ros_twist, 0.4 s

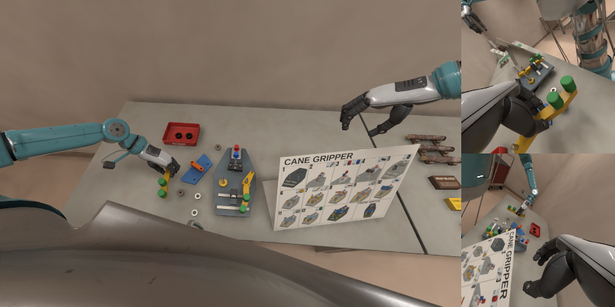R 464 -210 1112, 0 0 -100, 19 98 0, 44, tips 15 17 124, 24 76 125, 7 76 125. L 315 322 858, -7 -1 -100, -20 98 1, 14, tips 14 -33 124, 24 -62 126, 6 -62 125. Base. Head 16 57. Camera 111 19 1426, 52 15 -84, 27 -96 0

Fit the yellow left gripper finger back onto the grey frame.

right_twist: {linear: {x: 0.000, y: 0.000, z: 0.000}, angular: {x: 0.00, y: 0.00, z: 0.00}}
right_gripper: {position: 0.044}
right_thumb: {thumb_x: 0.000, thumb_y: 0.000, thumb_z: 0.000}
right_index: {index_x: 0.000, index_y: 0.000, index_z: 0.000}
right_middle: {middle_x: 0.000, middle_y: 0.000, middle_z: 0.000}
left_twist: {linear: {x: 0.023, y: -0.249, z: 0.087}, angular: {x: 0.00, y: 0.00, z: 0.00}}
left_gripper: {position: 0.000}
left_thumb: {thumb_x: 0.000, thumb_y: 0.000, thumb_z: 0.000}
left_index: {index_x: 0.000, index_y: 0.000, index_z: 0.000}
left_middle: {middle_x: 0.000, middle_y: 0.000, middle_z: 0.000}
cmd_vel: {linear: {x: 0.000, y: 0.000}, angular: {z: 0.000}}
head: {pan: 0.00, tilt: 0.00}
